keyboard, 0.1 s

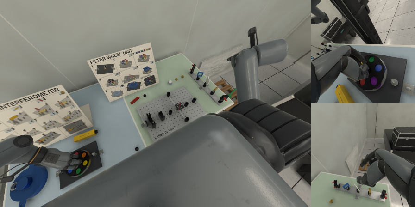R 414 355 481, -26 77 59, 92 1 39, 19, tips 17 22 123, 26 71 125, 6 44 75, -13 40 66. L -423 613 -2, -1 100 0, -98 -1 19, 21, tips 17 -28 123, 25 -67 124, 6 -66 124, -13 -40 64. Base. Head -28 60. Camera 674, 0 87 49, 100 0 0

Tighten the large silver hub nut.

L> e11 x15
